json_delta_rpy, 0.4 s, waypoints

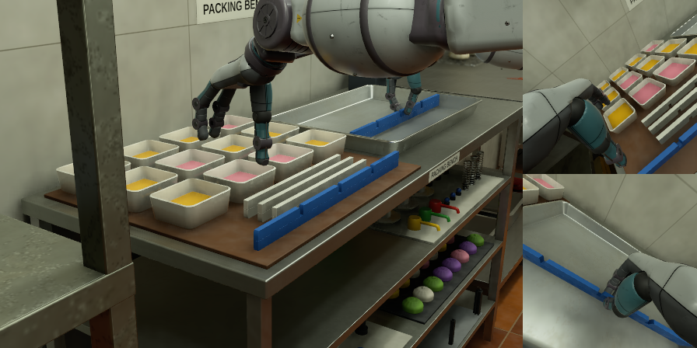R 707 -356 50, -7 3 -100, 100 -1 -7, 5, tips 21 47 152, 29 72 154, 6 72 154. L 622 535 178, 13 -1 -99, -97 19 -13, 111, tips 21 8 153, 30 -123 155, 5 -124 154. Base. Camera -26 1367 479, 55 -77 -32, -81 -58 0

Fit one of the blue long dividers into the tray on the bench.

{"right": {"position": {"x": 0.5, "y": 0.1, "z": -11.8}, "rotation": {"roll": 0.0, "pitch": -0.1, "yaw": 0.0}, "grip": 0.00, "thumb": {"thumb_x": 1.9, "thumb_y": 17.6, "thumb_z": -6.4}, "index": {"index_x": -0.2, "index_y": -13.6, "index_z": -4.9}, "middle": {"middle_x": 0.0, "middle_y": -7.4, "middle_z": -2.8}}, "left": {"position": {"x": 0.0, "y": 0.3, "z": -0.4}, "rotation": {"roll": -0.1, "pitch": 0.1, "yaw": 0.0}}}
